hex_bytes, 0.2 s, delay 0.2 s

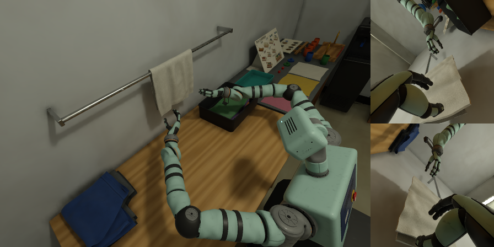R 50 591 907, -87 -9 48, -42 -36 -83, 44, tips 13 11 104, 18 68 105, 3 67 105. L -139 591 684, -57 -10 82, -78 36 -50, 46, tips 13 -28 105, 19 -86 104, 3 -87 105. Base. Camera 1644, -6 68 73, 100 9 0

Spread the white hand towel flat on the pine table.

8008008008008008007448008008008008008008008008008008008008008008002E980080080080779D7C67FF7C17EE800800800
